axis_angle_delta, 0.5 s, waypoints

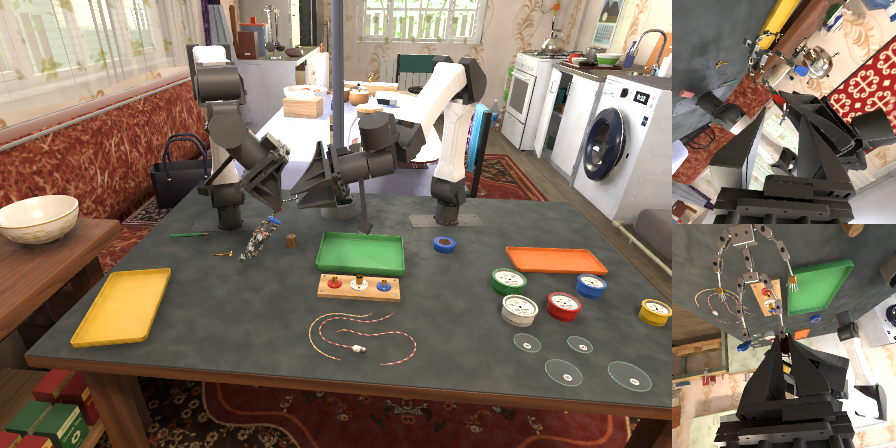R 320 -148 182, -2 66 -75, -100 3 5, 12. L 323 -100 196, -3 -97 -24, 50 -22 84, 46. Camera 1042 -73 527, -88 6 -47, 6 100 1

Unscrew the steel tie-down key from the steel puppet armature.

right position: -0.1 0.0 0.0; rotation: -0.38 0.92 -0.10 0.2; gripper: 0.2
left position: -0.1 0.0 0.0; rotation: 0.01 0.98 0.22 5.8; gripper: 0.3
